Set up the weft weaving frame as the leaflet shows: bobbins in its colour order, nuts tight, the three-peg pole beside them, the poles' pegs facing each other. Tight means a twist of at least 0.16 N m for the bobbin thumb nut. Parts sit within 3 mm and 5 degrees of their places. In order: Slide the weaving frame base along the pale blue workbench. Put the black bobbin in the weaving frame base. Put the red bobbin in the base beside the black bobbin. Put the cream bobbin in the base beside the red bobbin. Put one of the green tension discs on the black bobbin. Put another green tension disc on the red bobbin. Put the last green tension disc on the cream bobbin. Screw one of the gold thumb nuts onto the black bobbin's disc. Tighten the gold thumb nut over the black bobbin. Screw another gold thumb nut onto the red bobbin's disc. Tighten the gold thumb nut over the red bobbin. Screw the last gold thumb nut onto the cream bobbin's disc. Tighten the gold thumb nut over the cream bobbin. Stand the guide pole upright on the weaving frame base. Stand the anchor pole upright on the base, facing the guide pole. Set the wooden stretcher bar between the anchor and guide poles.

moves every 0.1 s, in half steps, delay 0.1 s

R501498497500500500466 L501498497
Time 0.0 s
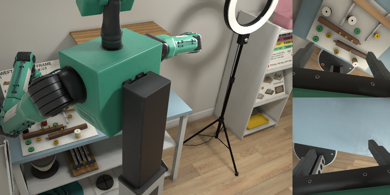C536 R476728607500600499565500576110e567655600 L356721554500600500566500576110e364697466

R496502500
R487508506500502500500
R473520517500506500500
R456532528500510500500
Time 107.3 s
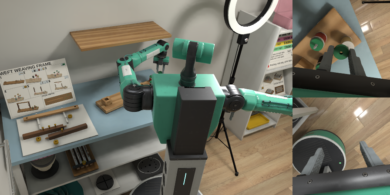C536 R641790605500600500600500491076e713718548 L535760695500600500598500480031e474709625

L506498493
L514500487
L518506482
L518512482
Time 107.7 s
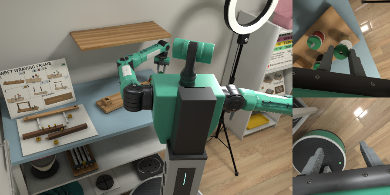C536 R641790605500600500600500491076e713718549 L537760694500600500598500480031e474710625

L512514488
L504512494
L498508496
L499506498
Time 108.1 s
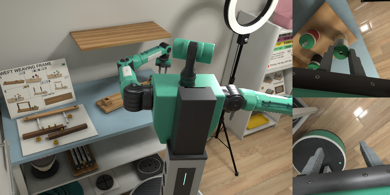C536 R641790605500600500600500491076e713718549 L540763692500600500598500480031e474712625

L499502498
hold
hold
L496504497
L496510497
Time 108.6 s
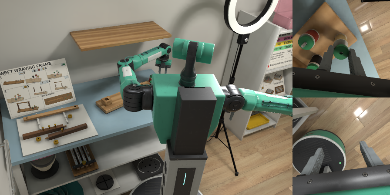C536 R641790605500600500600500491076e713718549 L540764692500600500598500480031e475712625

L498518496
L498520496
L499516498
L499510498
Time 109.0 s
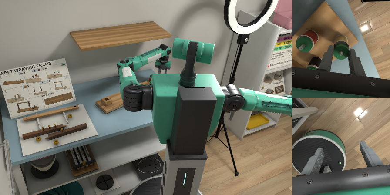C536 R641790605500600500600500491076e713718549 L539767692500600500598500480031e474714624

hold
hold
L496504497
L496498497
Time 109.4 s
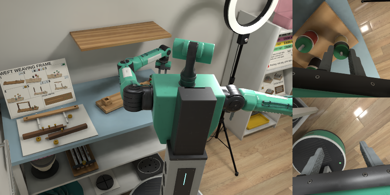C536 R641790604500600500600500491076e713718549 L539767692500600500598500480031e475714624

hold
L496500497
L496502497
L495502498
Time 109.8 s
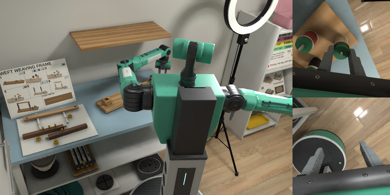C536 R641790605500600500600500491076e713718549 L539767692500600500598500480031e474714624

L496504497
L496506497
L496508497
L496510497
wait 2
L496506497
L496502497
L496498497
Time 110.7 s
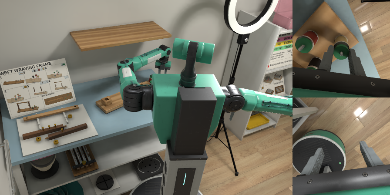C536 R641790604500600500600500491076e713718549 L539767692500600500598500480031e474714624

L496496497
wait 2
L499496498
L501496497
L501498497
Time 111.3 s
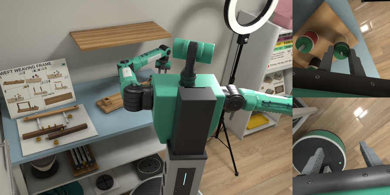C536 R641790605500600500600500491076e713718549 L539767692500600500598500480031e474714624

L502502499
L502504499
hold
L501502497
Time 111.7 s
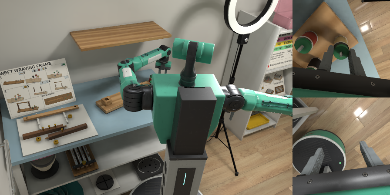C536 R640790605500600500600500491076e713718549 L540768692500600500598500480031e475715624

L498502496
L498504496
hold
L499500498
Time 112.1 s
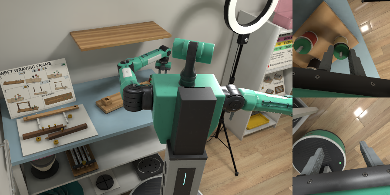C536 R641790605500600500600500491076e713718549 L540769692500600500598500480031e475715624

hold
hold
L499498498500500500513
hold
hold
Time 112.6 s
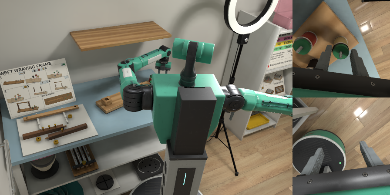C536 R641790605500600500600500491076e713718548 L540769692500600500598500480044e475715624

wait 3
L498492496
L496484497
L490470494
L481464487e480478501
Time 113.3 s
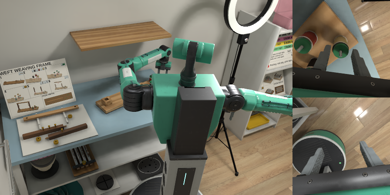C536 R641790605500600500600500491076e713718549 L540768692500600500598500480044e475715624

L462464476500498500500
L439470465500496500500
L414482455500496500500
L398496444500494500500
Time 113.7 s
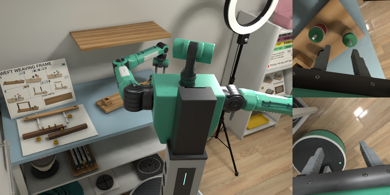C536 R641790605500600500600500491076e713718549 L534762689500600500598500481044e465711623

L388504438500492500500
L387504434500494500500e391506443
L386504437498494501500e394500435
L386506437497492499500
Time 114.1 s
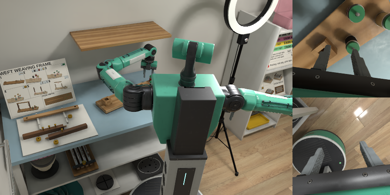C536 R640790605500600500600500491076e713718548 L510761676500600501599500485044e441713613

L387508434497488499500
L388508432500482500500
L390510428500474500500
L391512425498464501500e423496408
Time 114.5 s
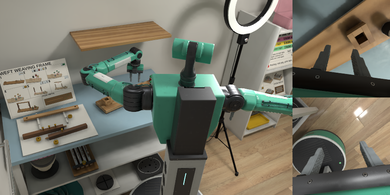C536 R640790605500600500600500491076e713718548 L486762663500600501600500494044e421714596

L395514424498456501500e430494405
L397516423498452501500e433490397
L399516422499450498500
L399514422499450498500
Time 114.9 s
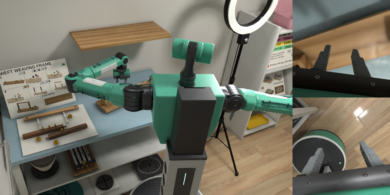C536 R640790605500600500600500491076e713718548 L464765648500600500597500524044e404713575

L399514422500448500500
L399514422498446501500
L400510421498442501500
L401508418500436500500
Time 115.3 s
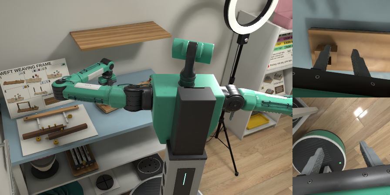C536 R640789604500600500600500491076e713718549 L442769632500600500581500559044e394709551

L402504416500428500500
L404500415500424500500
L406500414500420500500
L405500412500418500500
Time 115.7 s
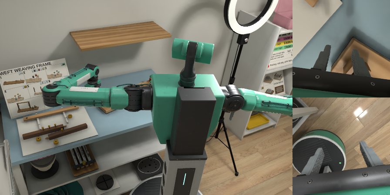C536 R640789604500600500600500491076e713718549 L421770614500600500541500591044e391701527

L404500415500418500500
L408498418500422500500e516466417
L421498427500432500500e517476432
L433498439500442500500
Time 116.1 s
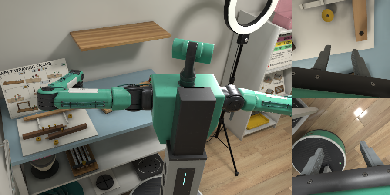C536 R640789604500600500600500491076e713718549 L401770597500600500483500598044e393692507

L454500455500460500500
L472498474500476500500
L487498486
L497498495500496500500
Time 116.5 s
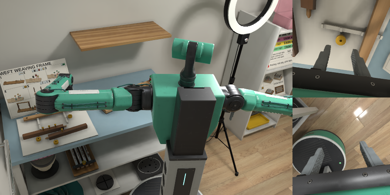C536 R640789604500600500600500491076e713718549 L390770587500600500452500588044e395688498

hold
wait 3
L502498499
L503498501
hold
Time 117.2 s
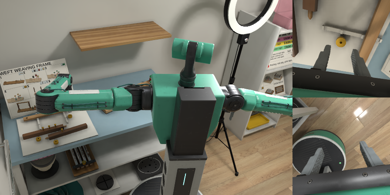C536 R640789605500600500600500491076e713718549 L390770587500600500451500587044e396688498

hold
hold
L501508497500496500500
L503520496500490500500
L501538497500484500500
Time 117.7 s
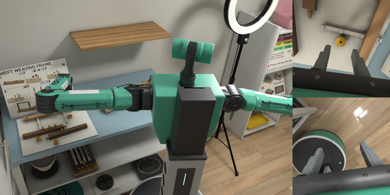C536 R640789604500600500600500491076e713718549 L390771587500600500450500587044e396688498

L502550499500482500500
L502554499500486500500
L501548497
L501532497501498502500
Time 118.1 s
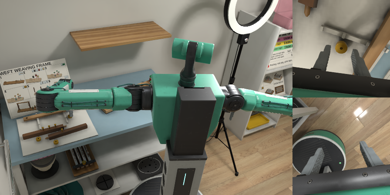C536 R640789605500600500600500491076e713718549 L390781587500600500440500580044e394689501

L501514497
hold
hold
L500498500500500500460
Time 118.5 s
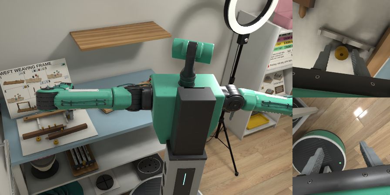C536 R640789605500600500600500491076e713718549 L390786587500600500440500580044e394690503

L500498500500500500460
L502498499500500500460
L501498497500500500474
hold
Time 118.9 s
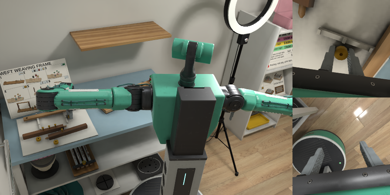C536 R640789605500600500600500491076e713718549 L390786587500600500440500580026e394690503

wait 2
L502492499
L503482501
L512472507500502500500
L527464516500504500500
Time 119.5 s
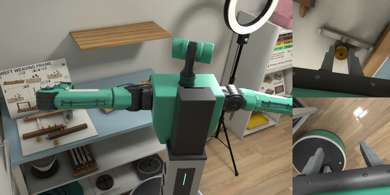C536 R640789605500600500600500491076e713718549 L390784587500600500440500580026e394689503

L548458530500506500500
L565458544500510500500
L582462556500514500500
L595466564500514500500
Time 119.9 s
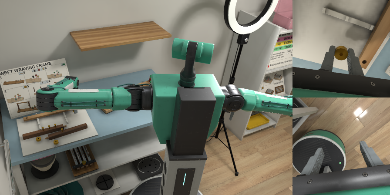C536 R640789604500600500600500491076e713718549 L399776593500600500444500583026e393691505

L599468568499514498500
L600468570499516498500
L601470567502516499500
L601474567502516499500
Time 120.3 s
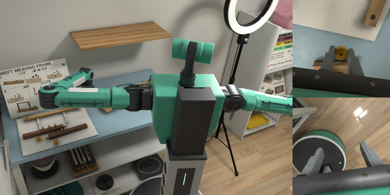C536 R640789605500600500600500491076e713718549 L417771605500600499451500587026e391698520

L602478569500516500500
L602482571500516500500e514536617
L602486571500516500500e522530620
L602488569502516499500e530526619
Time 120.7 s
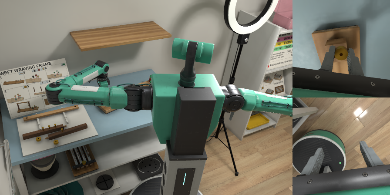C536 R640789604500600500600500491076e713718549 L438766620500600500462500593026e392707543

L602490569500516500500e540528621
L602490569500516500500e548524619
L602490569502516499500e554516614
L602490569502516499500
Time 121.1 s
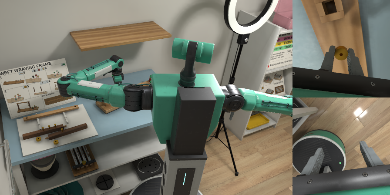C536 R640789605500600500600500491076e713718549 L463763637500600499475501597026e400712568

L602488569502516499500
L603490568500516500500
L602490569500516500500
L602490569502516499500
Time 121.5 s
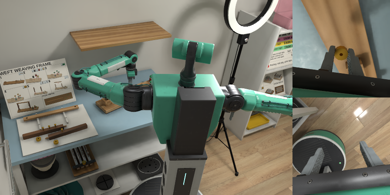C536 R640789605500600500600500491076e713718549 L484762652500600499486500599026e415715590

L599488568502516499500e587494580
L595488565502516499500
L586490559502514499500
L572492548502510499500
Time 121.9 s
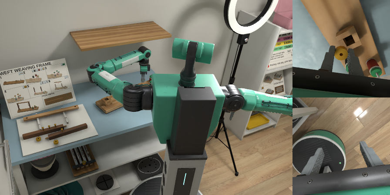C536 R641790605500600500600500491076e713718549 L506760666500600499498501600026e434714608

L547494533502508499500
L526496518
L510498506
hold
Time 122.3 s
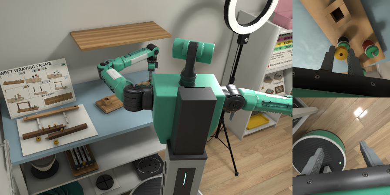C536 R641790605500600500600500491076e713718549 L518759674500600500504500600026e446714615

L497498499
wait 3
L496498497
L494498496
hold
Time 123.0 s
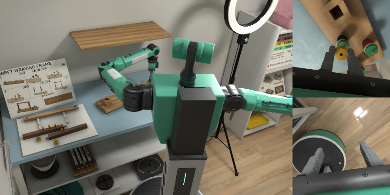C536 R641790605500600500600500491076e713718548 L518759675500600500504500600026e446714615

hold
hold
L504500500
L511504504
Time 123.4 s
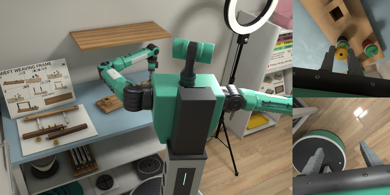C536 R641790605500600500600500491076e713718548 L517759674500600500504500600026e446714615

L513510505
L511514504
L504514500
L499512498
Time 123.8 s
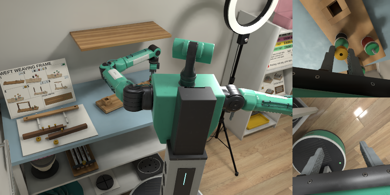C536 R641790605500600500600500491076e713718549 L520761676500600500504500600026e449715616

L498508496
L499504498
hold
hold
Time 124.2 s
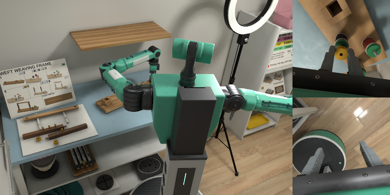C536 R640790605500600500600500491076e713718549 L520763676500600500504500600026e449716616

hold
L497502499
L497508499
L496512497
L498510496e500500500
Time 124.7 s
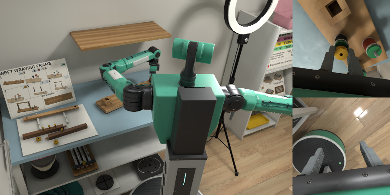C536 R641790605500600500600500491076e713718548 L520764676500600500504500600026e449716616

hold
hold
L499500498500530500500
L499500498500560500500
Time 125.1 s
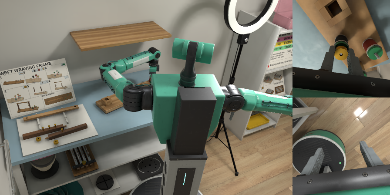C536 R641790605500600500600500491076e713718549 L520766676500600500506500600026e449716616

L499500498500584500500
L499500498500600500500e501488502
L499500498500608500500
L499500498500610500500
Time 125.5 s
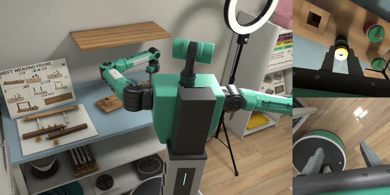C536 R641790605500600500600500491076e713718549 L520766676500600500565500576025e449715616

L499500498502608499500
L498500496502608499500e498492501
L498500496502610499500
L498500496502610499500
